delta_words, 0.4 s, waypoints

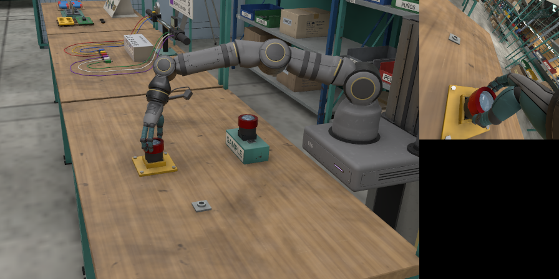R -147 580 1216, 0 100 0, -36 0 -93, 54, tips 13 5 104, 20 72 105, 5 73 106. Base. Camera 653, 1 42 91, 100 -2 0

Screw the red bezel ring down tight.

R right 1 down 2 cw 36 close 17t501518499i499492500m500492498 B500500500
